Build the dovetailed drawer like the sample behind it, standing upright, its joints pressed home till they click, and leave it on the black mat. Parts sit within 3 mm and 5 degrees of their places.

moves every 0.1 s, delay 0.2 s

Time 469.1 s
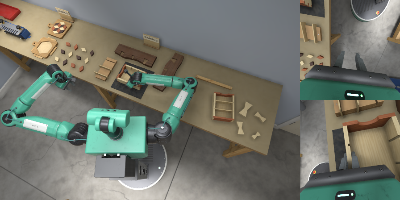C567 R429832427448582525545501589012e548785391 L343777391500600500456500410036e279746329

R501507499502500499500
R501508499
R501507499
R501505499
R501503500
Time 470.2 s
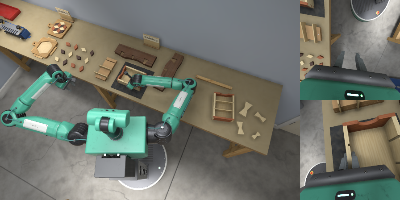C567 R429838427449582527545498589012e547788390 L343777391500600500456500410036e279746329

hold
hold
hold
hold
R504494497
R509487495
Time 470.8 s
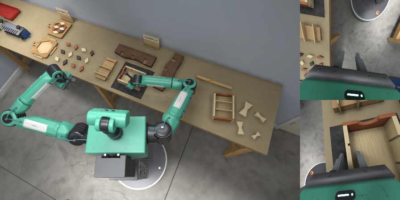C567 R429838427449582527545499589041e547788390 L343777391500600500456500410036e279746329

R514478493
R517473492
R516476492
R512482494e509486497
R506490496e504491499
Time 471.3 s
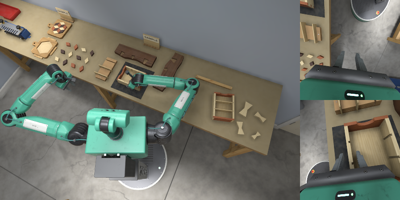C567 R434830424449582527545498589041e552784388 L343777391500600500456500410036e279746329

R502496498
hold
hold
R502485499500500499500 L505501507500500500496
R505469498 L510504517
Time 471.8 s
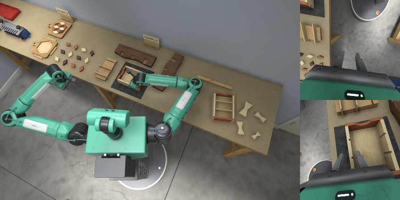C567 R437826422449582527545498589041e555780387 L343777391500600500456500410036e279746329

R511453496499500498500 L515508530
R520445494497500496500 L520512540e517477537
R530443491497500494500 L522514546500499500500
R539447488497500493500 L524514547
R547454485497500493500e527471479 L524515547
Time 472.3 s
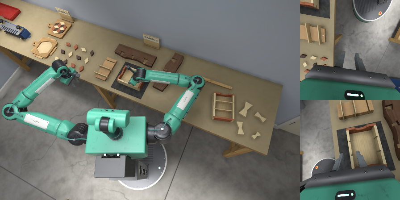C567 R441809421452584525545498589041e557771387 L349781403500600499456500410032e283740339

R552459483496500493500e532474473 L523515548
R557465482496500493500 L523517548
R559471481496500493500 L523518547
R561476481496500493500 L523520547e532499542
R563480481496500493500 L522522546501499500500
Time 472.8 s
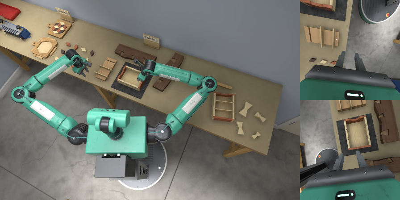C567 R464786413463590520545499589041e571756374 L361789427500600499457499410032e296733361

R564484480497500493500 L521524544
R565487479497500493500 L520528543
R565491480496500493500e527503453 L519532541
R564494480496500493500e523503453 L517535537
R564497480497500493500e520507453 L513540531500499500500
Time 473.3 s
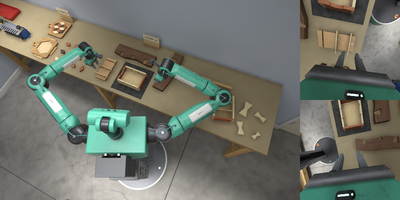C567 R496776402474595515545499589041e587755352 L373802451500600499457499410032e313736380

R561500481497500494500e517509454 L509542523
R547504485498500496500 L505536514
R530506490499500497500 L502526506
R515504494 L499514501
R505501498
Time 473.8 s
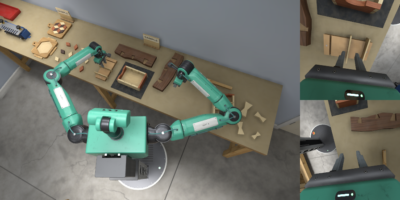C567 R527775391483598509544500590041e597758327 L381822465500600498458498409032e326746392

hold
hold
hold
hold
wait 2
R498499499
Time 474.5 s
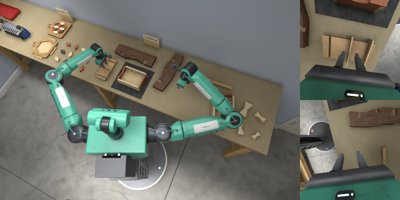C567 R531777390484598509544499590041e598759323 L381825465500600499458499409032e327748393

R497499499 L499499499
R497499499
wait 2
L499508499501500500500
L499518499502500500500
L499527499
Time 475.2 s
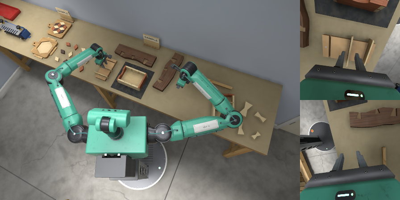C567 R530777390484598509544499590041e598759324 L381825465500600499458499409032e327748393

L500528499
L500523499e505510504
L500515499
hold
hold
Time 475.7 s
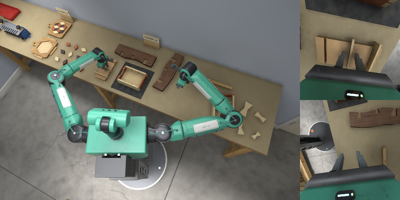C567 R530777390484598509544499590041e598759324 L381837465500600500458500409032e327754394

hold
L499499499501500500468
hold
hold
hold
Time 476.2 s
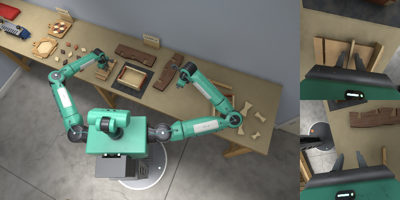C567 R530777390484598509544499590041e598759324 L381839466500600501458501409026e327754394

hold
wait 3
L500491499
L500481499
L501468498500501499500
L506461495500504499500
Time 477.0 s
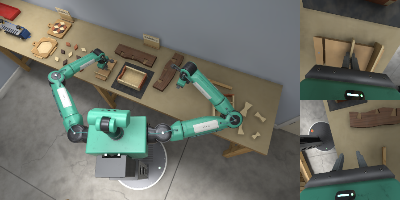C567 R530777390484598509544499590041e598759324 L381838466500600501458501409005e327753394

L520462489500514500500
L536468482500524501500
L546477478499532501500e517488507
L549484477499537501500e520489508
L550489477500538500500
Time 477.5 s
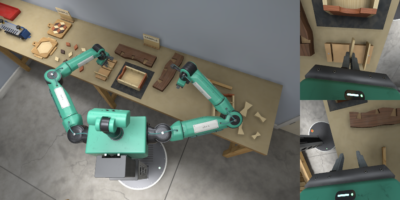C567 R530777390484598509544499590041e598759324 L389821461501600501442501418005e328745393

L550492476500538500500
L549494476500537500500
L549497476500537500500
L550499476500537500500
L550501476500538500500e532503512
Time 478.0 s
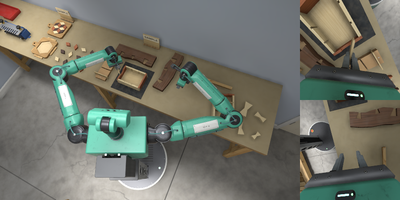C567 R530777390484598509544499590041e598759324 L414815449500600501404500473005e339742397

L548503477500536500500e533503511
L545506478500533500500e532506510
L534509483500522499500e526508508
L522510489500511499500
L508507495
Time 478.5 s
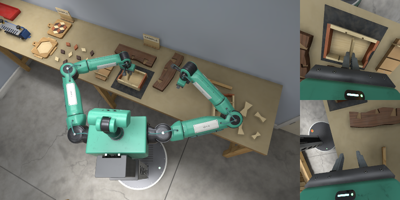C567 R530777390484598509544499590041e597759324 L439817437500600501407500536005e354743402

hold
hold
L499498499500500500500
hold
hold
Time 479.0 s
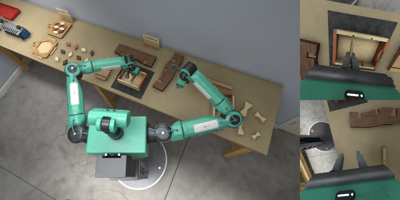C567 R530777390484598509544499590041e597759324 L445820434501600500411501545005e359745403

hold
L497503499
L496506498500499501500
L496508498
L498508498500499501500
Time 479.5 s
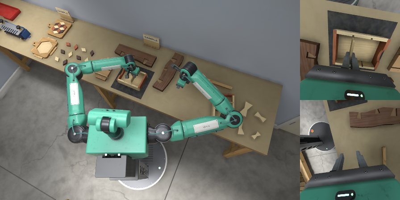C567 R530777390484598509544499590041e597759324 L445821434500600500411500545005e359745403

L498507498
L499506498
L499503499
hold
hold
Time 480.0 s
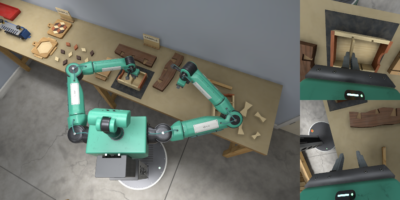C567 R530777390484598509544499590041e597759324 L444825433499600500410499544005e359747404

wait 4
L499502499
L499506499
L499507499
L499505499
L499503499
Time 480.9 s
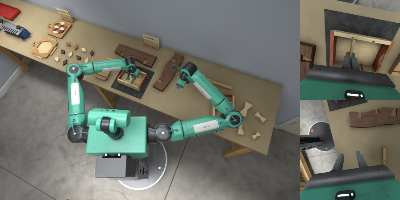C567 R530777390484598509544499590041e597759324 L444827433499600500410499544005e359748404

L499502499
hold
hold
hold
L499504499
L499510499
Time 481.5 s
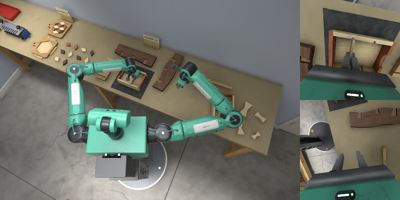C567 R530777390484598509544499590041e597759324 L444828433499600500410499544005e359749404

L499516499
L499518499
L499515499
L499510499
L499505499
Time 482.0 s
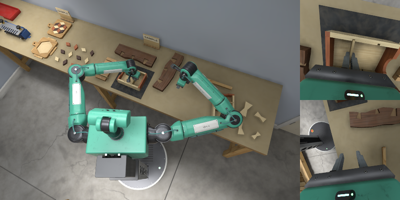C567 R530777390484598509544499590041e597759324 L444835433499600500410499544005e360753405

L499503499
hold
hold
hold
L499503499500500500527
hold
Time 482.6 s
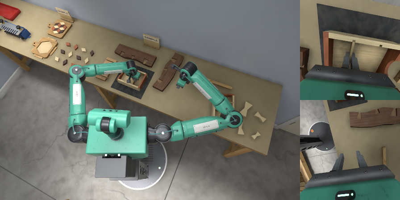C567 R530777390484598509544499590041e597759324 L444837433499600500410499544005e360754405

hold
hold
L499494498
L499487499
L500478499
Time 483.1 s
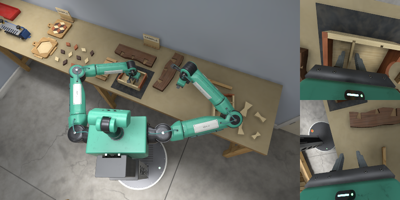C567 R530777390484598509544499590041e597759324 L444838433499600500410499544032e360755405

L500470499
L499470499e498483497
L499474499
L499483499
L499492499
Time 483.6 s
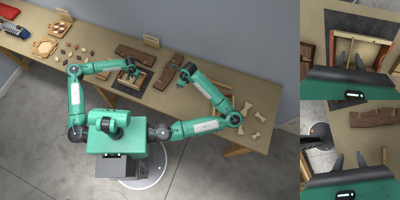C567 R530777390484598509544499590041e597759324 L444826433499600500410499544032e359749404

hold
hold
hold
L492495500500498499500
L482490502500495499500
L466488504500486500500
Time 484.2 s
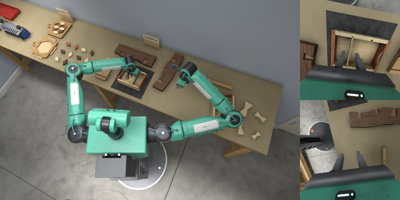C567 R530777390484598509544499590041e597759324 L444823433499600500410499544032e359746404

L454490505500476500500
L447493507500468500500e461493486
L446495507500464500500e462493484
L445496507500463500500e463495483
L445498506500462500500e464497482
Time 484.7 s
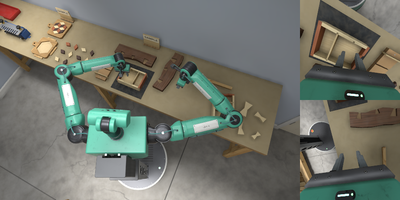C567 R530777390484598509544499590041e597759324 L424818437500600500400500507032e344743399

L444500507500462500500e466498481
L445501507500463500500e468501481
L444503507500462500500e469502480
L445505507500462500500e472502481
L447507507500464500500e475504482
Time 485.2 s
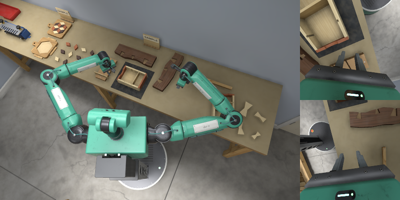C567 R530777390484598509544499590041e598759324 L396818442500600500418500443032e324741390

L451509506500467500500e478507484
L463512504500478500500e486507490
L477512503500489500500
L490508501
hold
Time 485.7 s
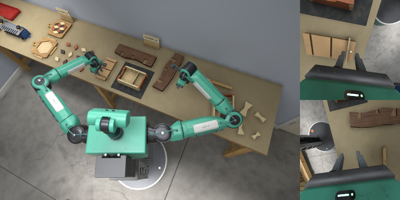C567 R530776390484598509544499590041e598759324 L373823446501600499459500409032e311744381

hold
hold
hold
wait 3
L502507502499501500500
L504516505
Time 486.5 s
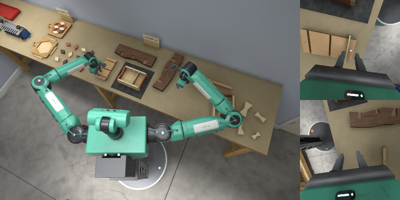C567 R530777390484598509544499590041e598759324 L371825446500600499460500408032e310744381

L504527505499501501500
L503531503
L501525500
L500515498
L499506499
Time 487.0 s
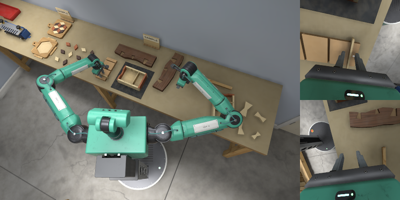C567 R530777390484598509544499590041e598759324 L373836448499600498459498409032e314749385

hold
hold
L500499499500500500468
hold
hold
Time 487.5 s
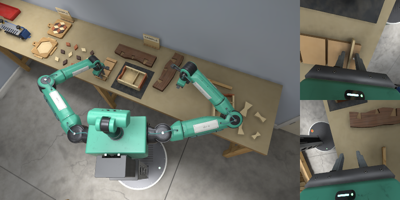C567 R530777390484598509544499590041e598759324 L373839448499600498459498409032e314751385

hold
hold
hold
L499490499
L500479499500501500500
L504464498500503500500e501483497
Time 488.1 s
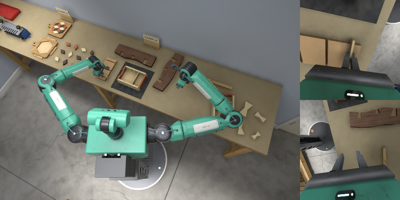C567 R530777390484598509544499590041e598759324 L373839448499600498459498409005e314751385

L511456497500508500500e504478498
L525460496500520499500
L538469495500533499500
L546481494501540499500
L548487494501542499500
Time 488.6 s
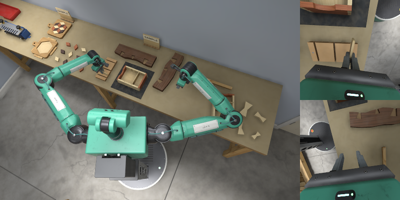C567 R530776390484598509544499590041e598759324 L380821447500600498441499419005e315743384

L547492493501541500500e527499518
L548494493501541500500e531498519
L549496493501541499500e531500518
L549499494500541499500
L547503494501540499500
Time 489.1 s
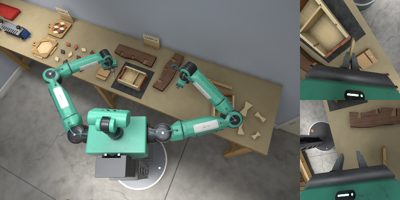C567 R530777390484598509544499590041e598759324 L405816444500600500402500481005e328742392

L545506494501538500500
L535510495501527500500
L523511496501516500500
L510508497
L502502498500502499500
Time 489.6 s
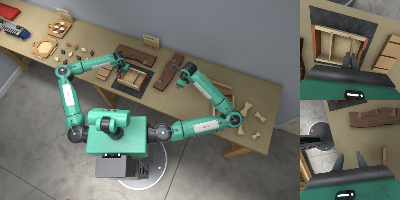C567 R530777390484598509544499590041e597759324 L427819441500600500408500540005e344745400

hold
L499499499
hold
hold
hold
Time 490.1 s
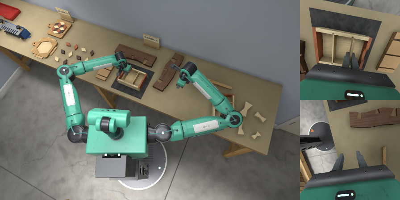C567 R530777390484598509544499590041e597759324 L429821440501600500410501544005e346747401

hold
L499502500
L499506500499500501500
L499508500
L500507500499499501500
L499506500
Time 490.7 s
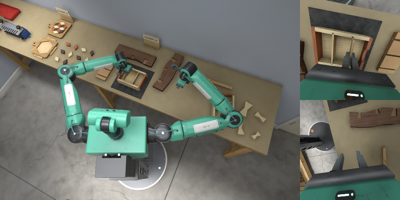C567 R530777390484598509544499590041e598759324 L429822440500600499410500544005e346747401

L499504499
L499502499
hold
hold
hold
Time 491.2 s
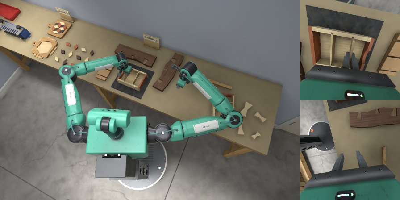C567 R530777390484598509544499590041e598759324 L429825441499600499410500543005e347749402

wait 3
L499501498e503499501
L499503498
L499504499
L499503499
L499503499
L499504499
